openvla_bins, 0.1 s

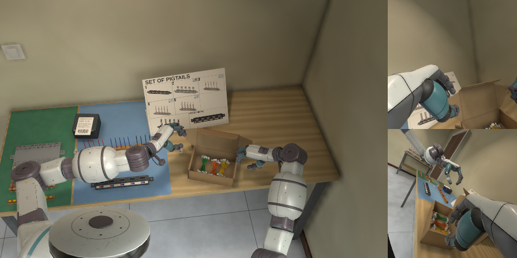R 230 154 1748, -32 45 84, -83 -56 -2, 31, tips 21 32 153, 30 83 154, 6 83 155. L -57 47 1718, 59 19 79, -17 98 -11, 30, tips 21 -33 153, 29 -84 154, 6 -83 154. Base. Camera 2403, 1 -63 -78

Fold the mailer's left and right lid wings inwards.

136 123 125 114 128 146 64 128 128 128 128 128 128 128 128 128 122 120 137 108 137 126 66 128 128 128 128 128 128 128 128 128 128 128 128
